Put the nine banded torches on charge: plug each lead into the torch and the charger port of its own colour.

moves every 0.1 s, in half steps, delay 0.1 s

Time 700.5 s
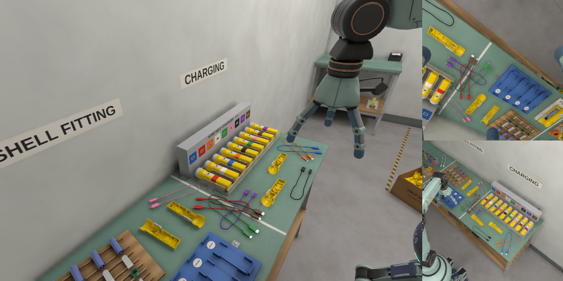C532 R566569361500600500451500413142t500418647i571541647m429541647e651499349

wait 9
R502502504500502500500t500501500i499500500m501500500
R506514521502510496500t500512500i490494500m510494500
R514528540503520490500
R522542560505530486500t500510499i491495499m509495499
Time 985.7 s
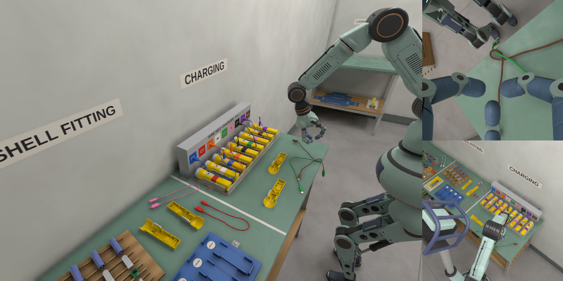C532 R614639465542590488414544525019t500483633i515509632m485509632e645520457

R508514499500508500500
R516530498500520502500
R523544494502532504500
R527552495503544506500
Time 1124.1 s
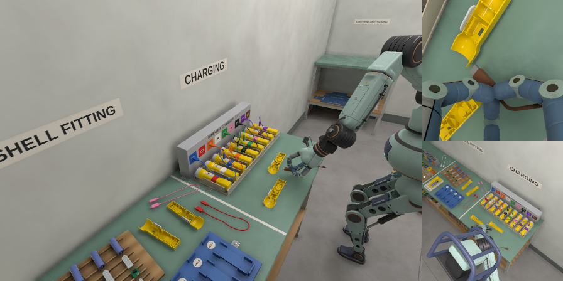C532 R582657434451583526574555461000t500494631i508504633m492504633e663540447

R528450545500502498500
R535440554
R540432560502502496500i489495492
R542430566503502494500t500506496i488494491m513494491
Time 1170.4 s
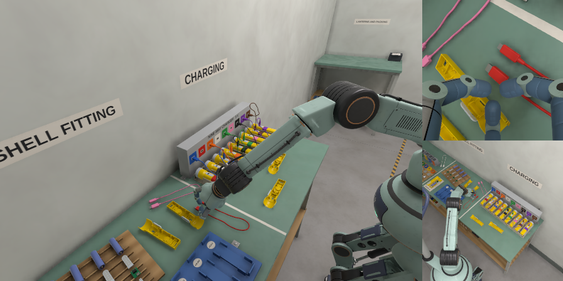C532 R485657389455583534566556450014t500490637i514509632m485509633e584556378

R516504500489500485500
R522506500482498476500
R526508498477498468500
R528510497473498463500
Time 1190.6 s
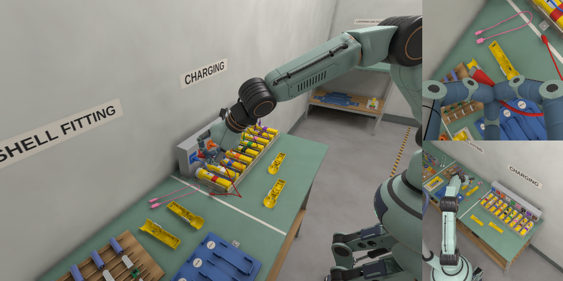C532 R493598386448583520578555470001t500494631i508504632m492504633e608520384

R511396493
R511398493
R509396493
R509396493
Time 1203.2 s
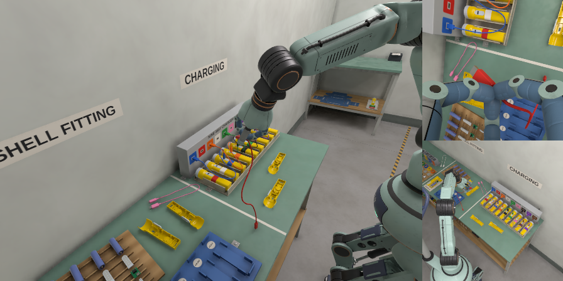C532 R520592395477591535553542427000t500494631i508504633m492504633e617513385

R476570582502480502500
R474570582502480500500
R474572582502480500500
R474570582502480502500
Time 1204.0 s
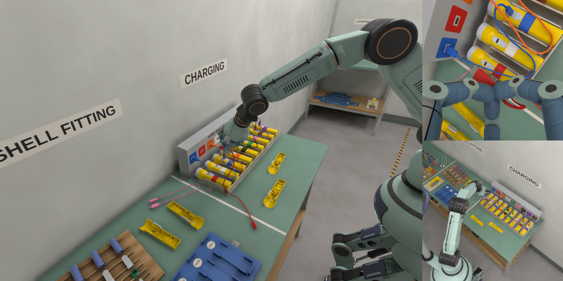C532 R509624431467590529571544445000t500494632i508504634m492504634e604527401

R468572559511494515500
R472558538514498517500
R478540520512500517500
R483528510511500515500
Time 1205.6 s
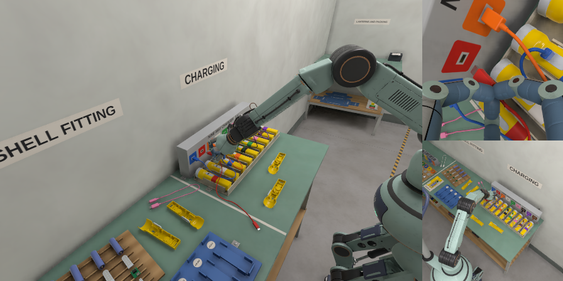C532 R497642447449577539564564457000t500494632i508504634m492504634e595540406

R487494513504498502500
R489500509
R491502505
R492504503
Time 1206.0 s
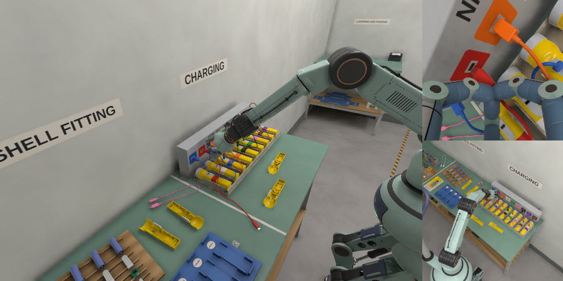C532 R494641449447575540563566460000t500494632i508504634m492504634e594542407

R492506501
R492508501
R492508501
R492504503
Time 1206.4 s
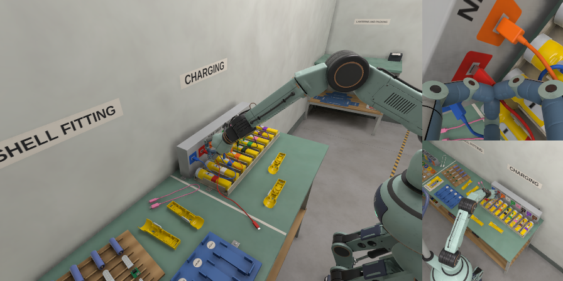C532 R492643450447575540563566460000t500494632i508504634m492504634e593544407

R489500507t500507495i487493490m513493490
R489498511t500508495i486492489m514493489
R489498513t500509494i485491487m515492487
R489498511m515491487
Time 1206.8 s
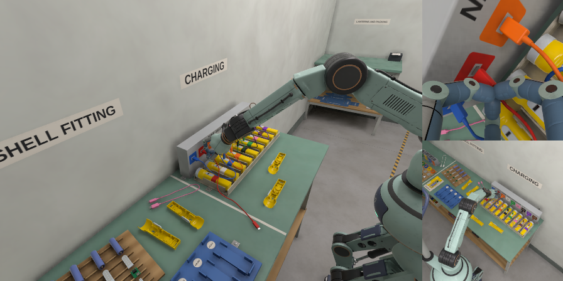C532 R491643450448575540564566460000t500495631i508505634m492505634e592545408

hold
hold
hold
hold
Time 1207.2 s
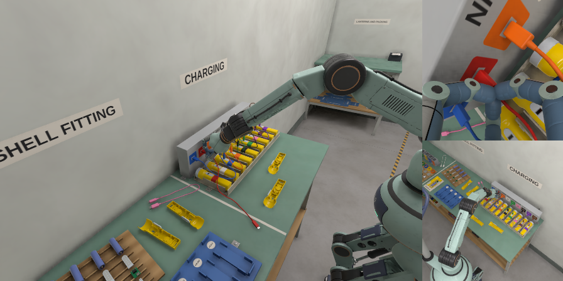C532 R490642451448575540564566460000t500496631i508505634m492505634e592546408

R493500505
hold
R498500502
R502500498
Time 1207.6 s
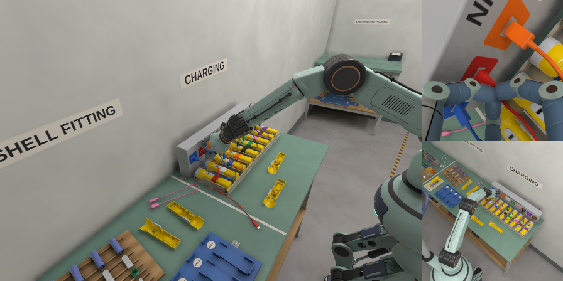C532 R490642451448575540563566460000t500496631i508506634m492505634e592546408

hold
Rt500507495i487492489m514492489
R502500500t500506496i488493491m512493491
hold
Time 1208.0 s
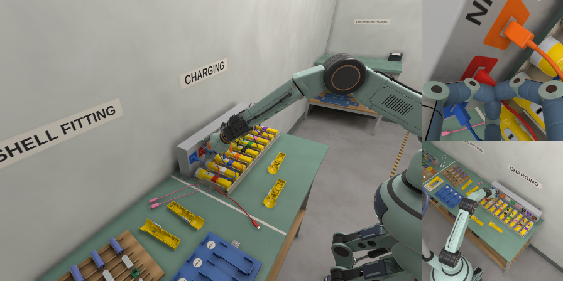C532 R490642451447575540563566460000t500495632i508505634m492505634e592545408

Rt500506496i489493491
Rt500502497i493496493m508496493
Rt500494499i501500496m500500496
Rt500489501i506504498m494504498
Rt500490502i507505500m493505500
Rt500494501m494504501
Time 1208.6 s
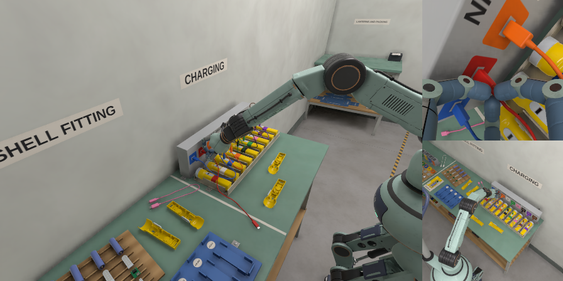C532 R490642451447575540563566460009t500487632i511506631m489506632e592545408

hold
Ri501500500m499500500
R502498498
R513480489
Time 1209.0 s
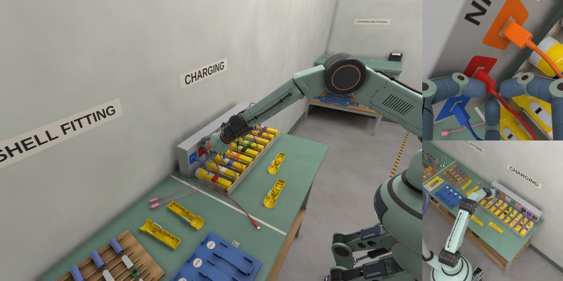C532 R491642451447575540563566460018t500483632i515509633m485508633e592545408

R526460478
R541442468498506498500
R550432459497516494500
R551436449493524489500
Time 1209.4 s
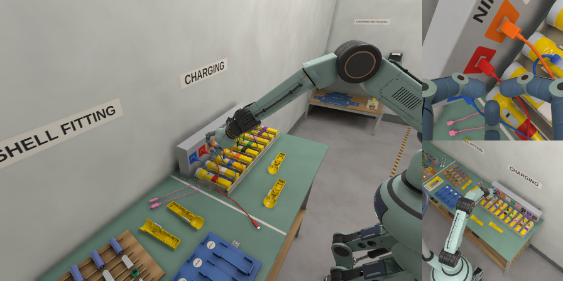C532 R497632446449576541562565457018t500483632i515508632m485508633e597536405

R548450444487530485500
R537470449482542480500
R524488456476552478500
R516500459472556481500
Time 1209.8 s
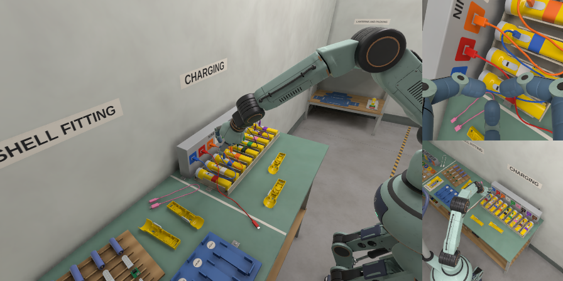C532 R508623435470585544554553435018t500483632i515508632m485508633e602528398

R514504461473558485500
R515504465475558490500
R513504467476560494500
R513506469480562496500
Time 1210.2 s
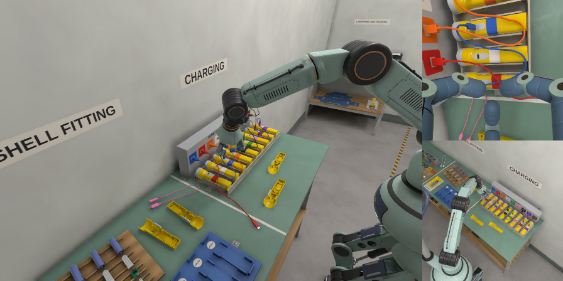C532 R512624426496594533523533409018t500483632i515508632m485508633e596535397

R513506469482562498500
R513504471486562503500
R513504471488562503500
R513504471490562503500
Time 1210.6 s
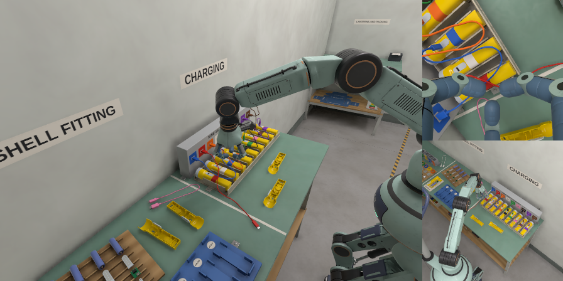C532 R515625419509598520477522405018t500483632i515508632m485508633e593540397

R513506471493564505500
R513508471496564504500
R513508471496564504500
R511510471498566502500
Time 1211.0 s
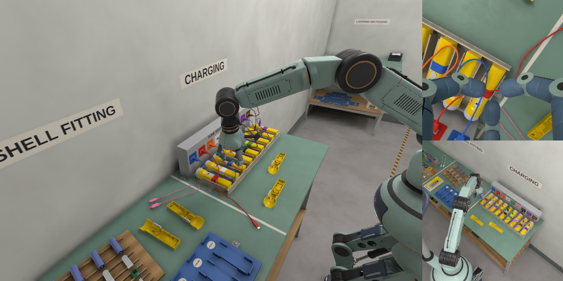C532 R518626412513599510434516426018t500483632i515508632m485508633e593540397

R511510471500566500500
R509512471502564498500
R509514473502564496500
R509516473503564494500
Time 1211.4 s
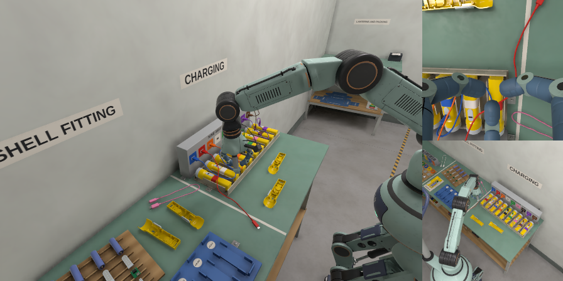C532 R520629406517598504407517467018t500483632i515508632m485508633e592541396

R508518475501564492500
R508520475499564490500
R508522475499564488500
R506524476497562486500
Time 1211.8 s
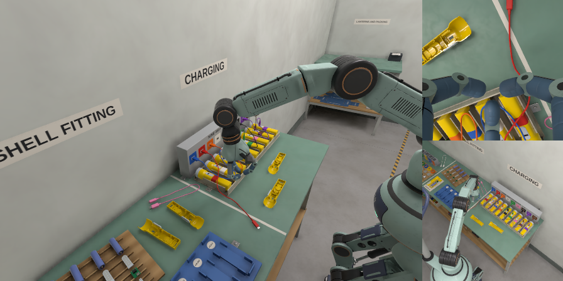C532 R523633399524597493405525521018t500483632i515508632m485508633e590545395

R504526478495562485500
R504530480492562483500
R504532482488560483500
R504532484486554483500
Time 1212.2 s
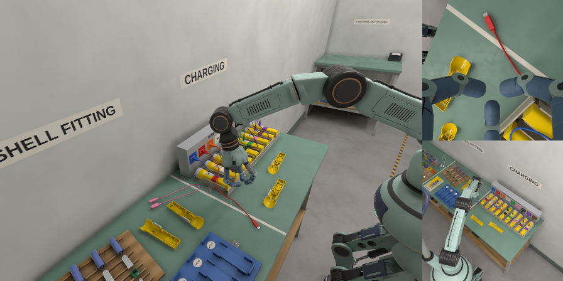C532 R524639394529593478425537555018t500483632i515508632m485508633e587551397

R503532488483548484500
R501528490485540489500
R501524492485532491500
R503520494489522493500
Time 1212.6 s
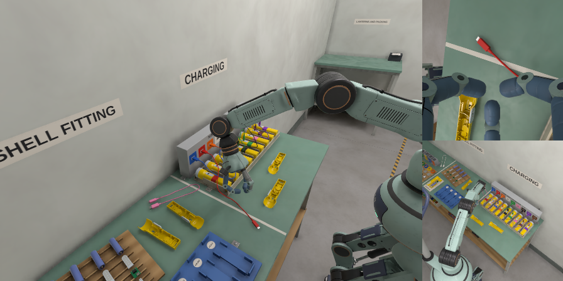C532 R524645391528585456455552572018t500483632i515508632m485508633e585558403

R502514496492514495500
R500506498
R500502500498502500500
hold
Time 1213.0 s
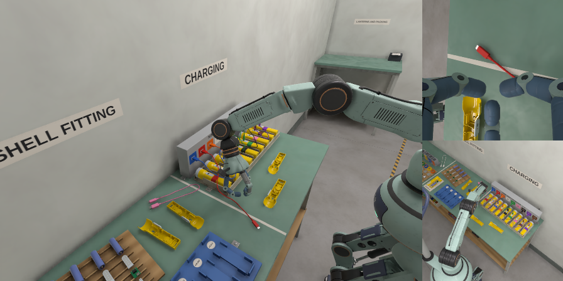C532 R524647390527583451461556573018t500483632i515508632m485508633e585559405

hold
R505508492
R510516483
R512524475
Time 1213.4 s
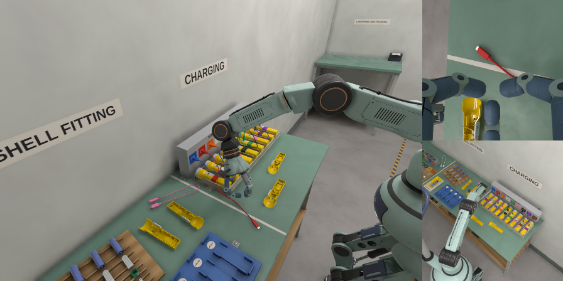C532 R525649388526583451461556573018t500483632i515508632m485508633e585559404

R515530471500502500500
R517534465500504500500
R520536464502504500500
R519538466
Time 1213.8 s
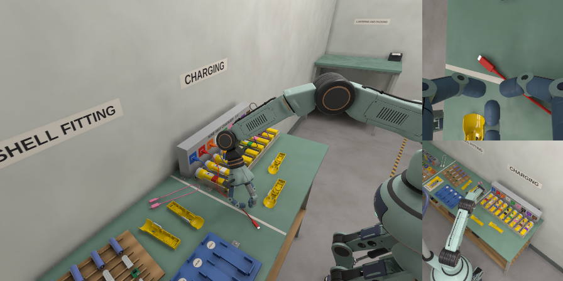C532 R528655382526583450462556574018t500483632i515508632m485508633e585558402

R515538471
R510536481
R507534489
R503526494
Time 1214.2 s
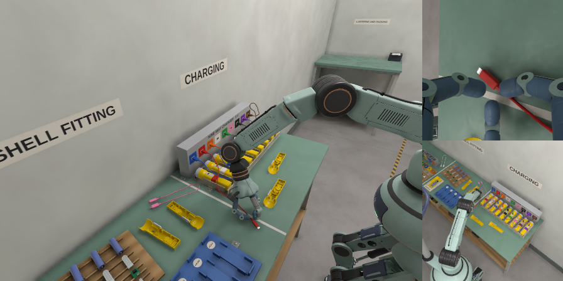C532 R532664376525583451463555574018t500483632i515508632m485508633e584558399

R500518498
Rm501501500
Ri500502501
hold
R502508498m501503501
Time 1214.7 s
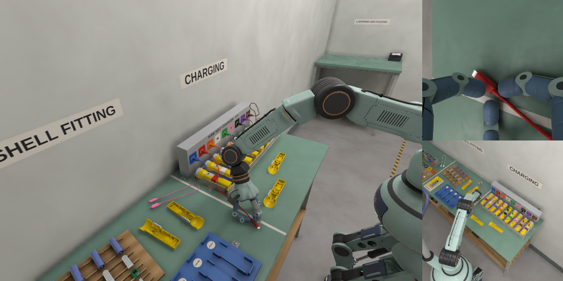C532 R532666376525584451463555575017t500483632i515507632m485507632e584560399

Rt500505500i496500501m505500501
R502508498498500500500
Rt500505500i496499500m505499500
Rt500504500i495499500m505499500
Rt500504500m505499500
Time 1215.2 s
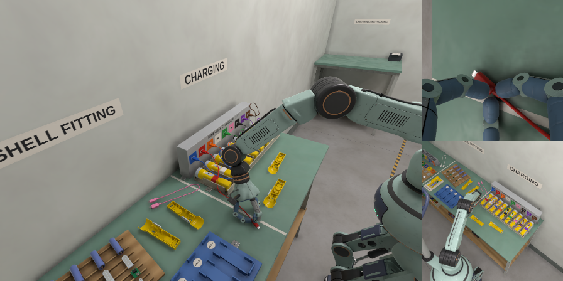C532 R532666376524584451462555575008t500489632i512505632m489504632e584560399

Rt500504500i496499501m505500501
Rt500501499i498501499m502501499
Rt500502498i495499496m505499496
hold
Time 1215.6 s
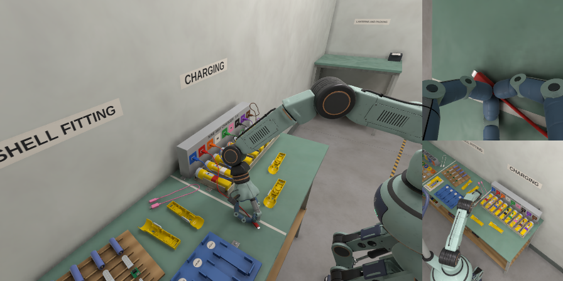C532 R532666376524584451462555575004t500491632i510504632m491503632e584560399

hold
R500500498i495499497m505499497
R500494498t500502499i494499496m506499496
R500486500i493498496m507498496
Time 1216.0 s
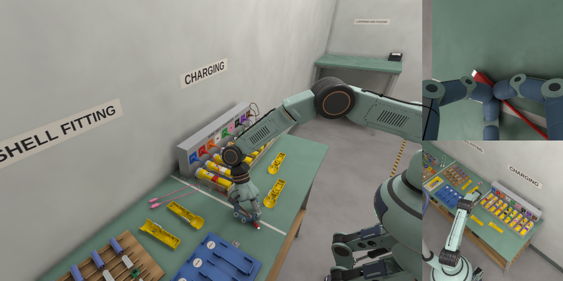C532 R532666376525583451462555575003t500492631i510504632m491503632e584560399

R502478500t500502499i492497495m508498495
R502472500t500504498m508497495
R500472500i492497494
R498474500t500505498i491496494m509496494
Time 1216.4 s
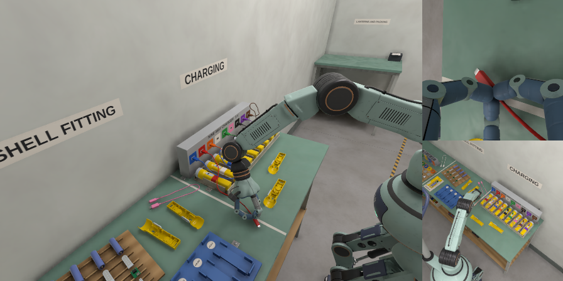C532 R532661376525583451462555574001t500493630i509504632m492503632e585557399

R500478500t500505497i490495493m510496493
Rt500505497i489495492m511495492
R500498500t500506496i488494491m512494491
hold
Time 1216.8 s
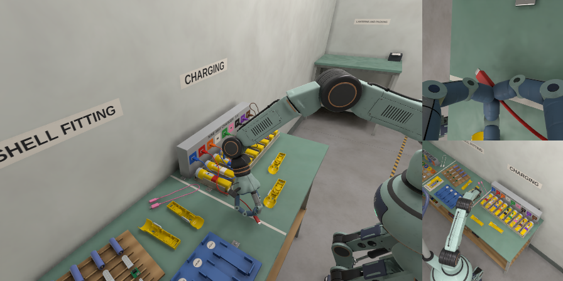C532 R532658376525583451462555574001t500494631i509504632m492504632e586554399

Rt500507496i487494490m513494490
Rt500507495m514493489
hold
hold
R493476509508498503500
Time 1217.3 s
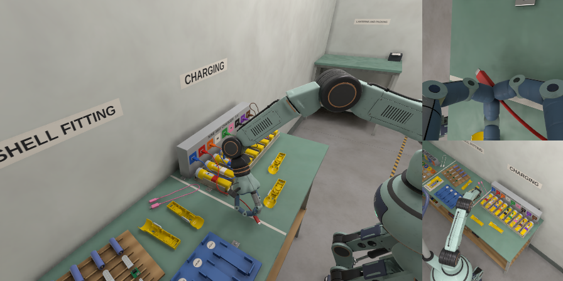C532 R532657376525583451463555574001t500494631i509504632m492504632e586554399

R486452519517494508500
R479432526529488515500
R475422534540482522500
R468424543546480526500
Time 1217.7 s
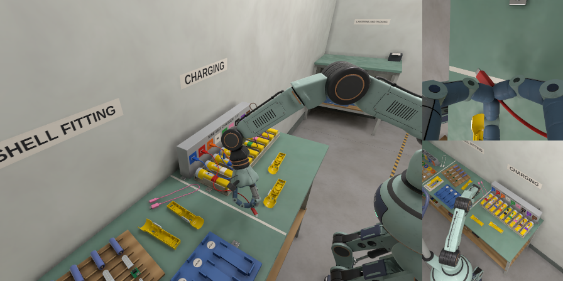C532 R529648380521590463456543579001t500494631i509504632m492504632e589546397

R463434553549478529500
R458452560549478533500
R454468566549478537500
R451484572549478539500
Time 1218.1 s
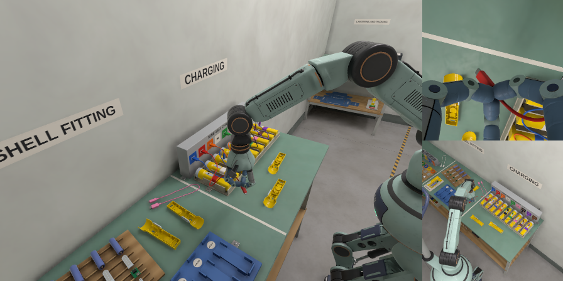C532 R520635392503600499438503578001t500494631i509504632m492504632e597534391

R449494573547478539500
R449500573543480538500
R449502571537482538500
R454504566531484533500
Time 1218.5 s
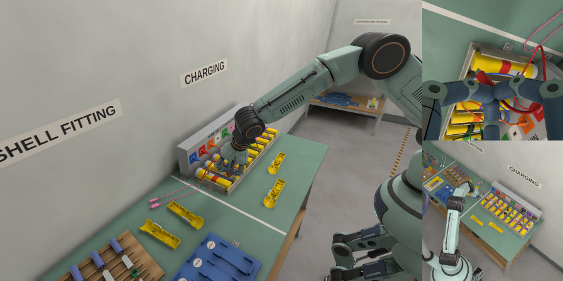C532 R509632409473591530432460561001t500494631i509504632m492504632e600529391

R456506562525486531500
R456514556518490524500
R461526551512492517500
R468542541
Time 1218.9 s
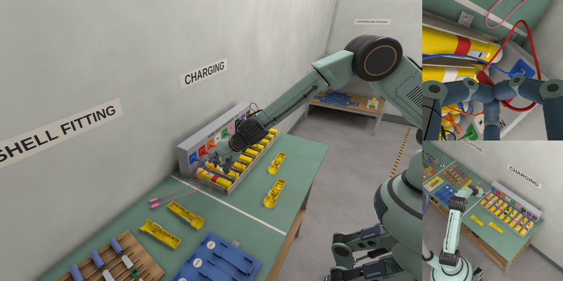C532 R498633423451576542438435545000t500494631i509504632m491504632e598532394

R473550528504498504500
R482542516
R489528509
R495514506
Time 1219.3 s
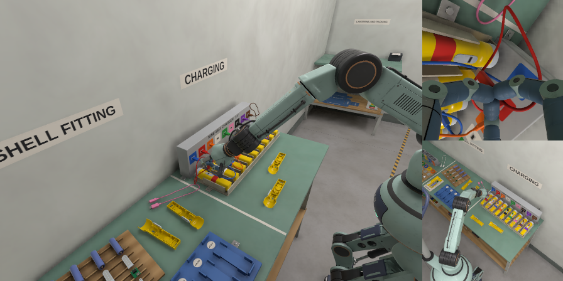C532 R492642430447573543440431541000t500494631i509504632m491503632e592541397

hold
hold
hold
hold
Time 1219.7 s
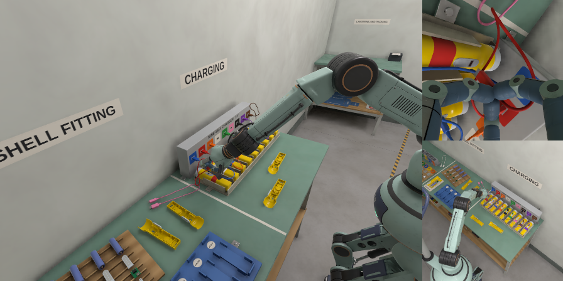C532 R491644431446572543440431541000t500494631i509504632m491503632e591543397

hold
hold
hold
hold
R504500504498500500500
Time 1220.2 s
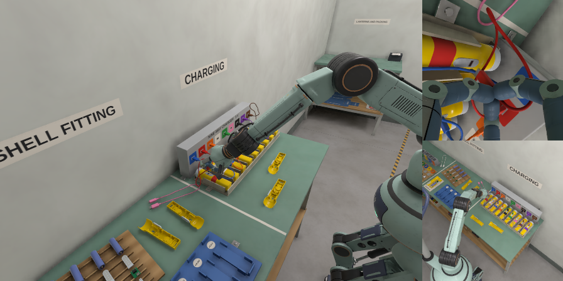C532 R491644431446572543440431541000t500494631i509504632m491503632e591543397

R507500511496500498500
R511500513496500498500
R511500513496500498500
R505506509
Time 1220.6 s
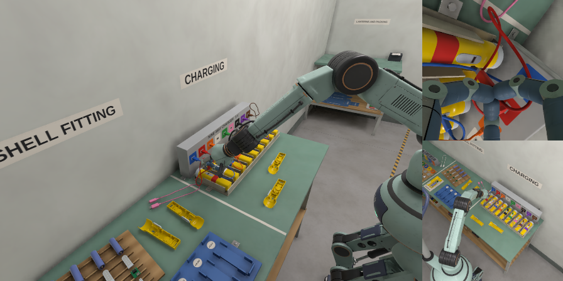C532 R493644433447574542440433543000t500494631i509504632m491503632e592541399

R502514502498500500500
R500516500
R500512498
R496506496
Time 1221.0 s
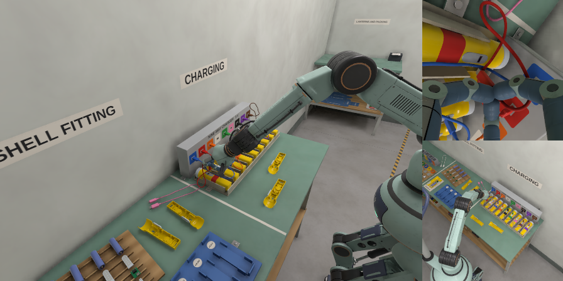C532 R493646433447575541439434544000t500494631i508504632m492503632e592542400

R495504493t500508495i487493490
R493502491
R493500489
R493500489i486493489m514493489
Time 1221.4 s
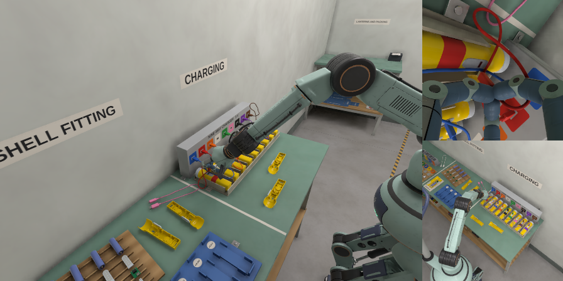C532 R492647432447575541439434544000t500494631i508504632m492504632e591544399

R495502491
hold
hold
R498504502
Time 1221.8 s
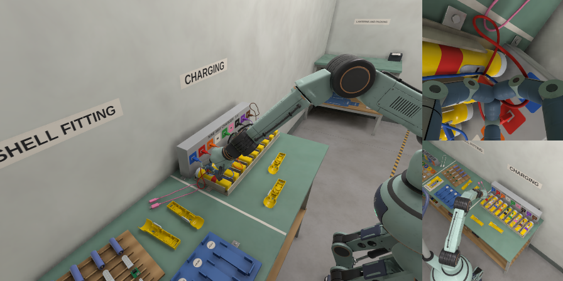C532 R492647430447575541439434544000t500494631i508504633m492504632e591544398

R498506504
R498510504
R500514500
R500516500
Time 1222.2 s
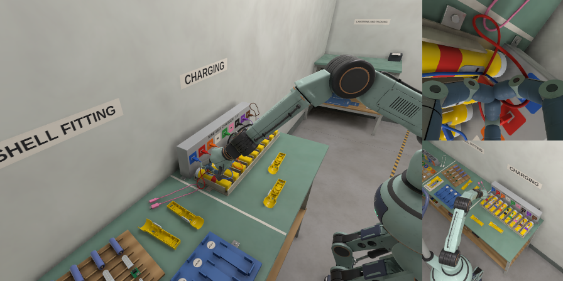C532 R491647430447574541440433544000t500495631i508504633m492505632e590545398

hold
hold
hold
hold
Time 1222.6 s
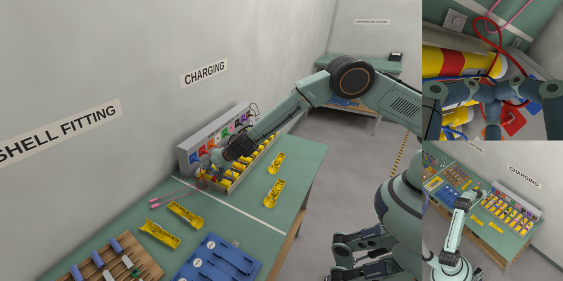C532 R491647430447574541440433543000t500495631i509504632m492505632e590545398

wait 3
R500506504
R500502504
R498496502
R498490500
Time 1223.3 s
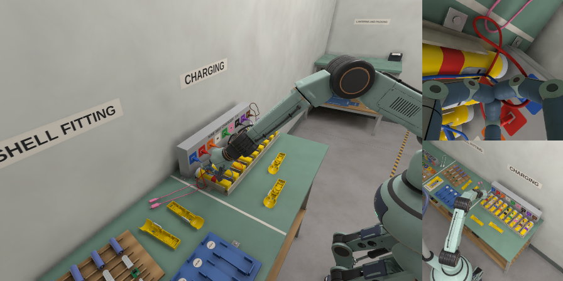C532 R491647430447575541439433544000t500495631i509504633m492505632e590544398

R500486498
R500486498
R500490498m514492489
hold
